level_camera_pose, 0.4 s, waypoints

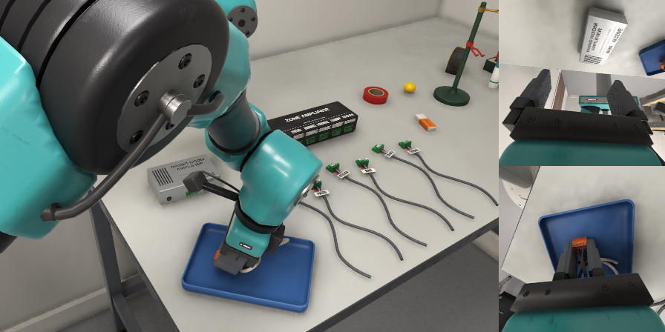R -3 544 482, -34 94 6, 20 1 98, 19. L -98 419 719, -31 94 -16, 45 0 -89, 94. Camera 574, 3 61 79, 100 -5 0
R499636371466594506520501598019 L475605430469594484545500411094

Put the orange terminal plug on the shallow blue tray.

R498636371466594506520501598000 L474603430469594484545500411094
